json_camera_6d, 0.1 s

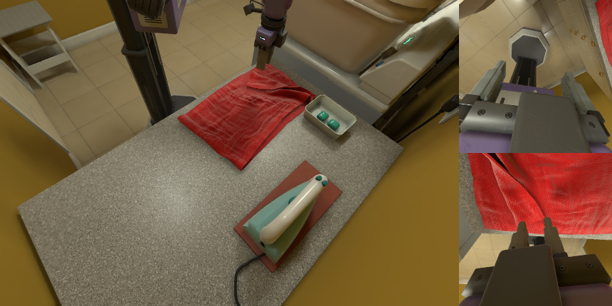R 113 -299 701, -5 48 87, -54 72 -43, 29. L 38 -701 713, -5 49 87, -5 87 -49, 94. Camera 586, 5 -49 -87
{"right": {"position": [0.113, -0.299, 0.701], "rotation": [0.837, 0.498, -0.228, -0.545, 0.720, -0.430], "gripper": 0.029}, "left": {"position": [0.038, -0.701, 0.713], "rotation": [0.998, 0.067, 0.022, -0.047, 0.870, -0.491], "gripper": 0.094}}

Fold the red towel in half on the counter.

{"right": {"position": [0.085, -0.279, 0.749], "rotation": [0.932, 0.336, -0.136, -0.360, 0.820, -0.444], "gripper": 0.029}, "left": {"position": [0.038, -0.700, 0.713], "rotation": [0.998, 0.067, 0.022, -0.048, 0.870, -0.491], "gripper": 0.094}}
